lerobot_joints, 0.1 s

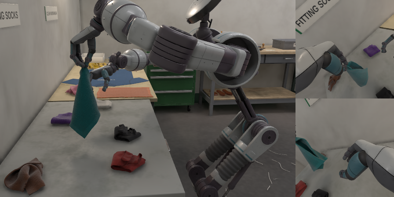R joints 78 67 -52 124 69 -35 73, 673 -137 992, 1 79 -61, 100 -1 1, 46, tips 21 25 153, 30 91 155, 6 91 155. L joints 136 48 -83 114 78 -80 53, 710 104 1173, 0 0 -100, -97 26 0, 0, tips 20 -54 151, 29 -70 155, 6 -63 151. Torso joints 393. Base. Camera 586 1332 1394, -12 -95 -30, -99 12 1
{"right_j1.pos": 77.6, "right_j2.pos": 67.5, "right_j3.pos": -52.0, "right_j4.pos": 124.2, "right_j5.pos": 68.9, "right_j6.pos": -35.2, "right_j7.pos": 72.9, "right_grip.pos": 38, "right_thumb_x.pos": 21.4, "right_thumb_y.pos": 24.9, "right_thumb_z.pos": 153.0, "right_index_x.pos": 30.0, "right_index_y.pos": 91.0, "right_index_z.pos": 154.7, "right_middle_x.pos": 5.7, "right_middle_y.pos": 91.1, "right_middle_z.pos": 154.6, "left_j1.pos": 135.7, "left_j2.pos": 47.7, "left_j3.pos": -82.8, "left_j4.pos": 113.8, "left_j5.pos": 77.8, "left_j6.pos": -80.0, "left_j7.pos": 53.1, "left_grip.pos": 0, "left_thumb_x.pos": 19.6, "left_thumb_y.pos": -53.7, "left_thumb_z.pos": 150.5, "left_index_x.pos": 29.4, "left_index_y.pos": -69.8, "left_index_z.pos": 154.6, "left_middle_x.pos": 5.8, "left_middle_y.pos": -63.3, "left_middle_z.pos": 151.3, "t1.pos": 393.2, "forward.pos": 0.0, "left.pos": 0.0, "turn_left.pos": 0.0}

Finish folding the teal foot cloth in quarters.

{"right_j1.pos": 80.1, "right_j2.pos": 67.1, "right_j3.pos": -54.5, "right_j4.pos": 124.7, "right_j5.pos": 67.6, "right_j6.pos": -34.8, "right_j7.pos": 75.8, "right_grip.pos": 38, "right_thumb_x.pos": 21.2, "right_thumb_y.pos": 24.9, "right_thumb_z.pos": 153.1, "right_index_x.pos": 30.0, "right_index_y.pos": 90.3, "right_index_z.pos": 154.7, "right_middle_x.pos": 5.7, "right_middle_y.pos": 90.4, "right_middle_z.pos": 154.6, "left_j1.pos": 135.7, "left_j2.pos": 47.7, "left_j3.pos": -82.8, "left_j4.pos": 113.8, "left_j5.pos": 77.9, "left_j6.pos": -80.0, "left_j7.pos": 53.1, "left_grip.pos": 0, "left_thumb_x.pos": 24.5, "left_thumb_y.pos": -70.0, "left_thumb_z.pos": 143.5, "left_index_x.pos": 29.0, "left_index_y.pos": -53.5, "left_index_z.pos": 148.0, "left_middle_x.pos": 5.9, "left_middle_y.pos": -61.9, "left_middle_z.pos": 150.6, "t1.pos": 392.1, "forward.pos": 0.0, "left.pos": 0.0, "turn_left.pos": 0.0}
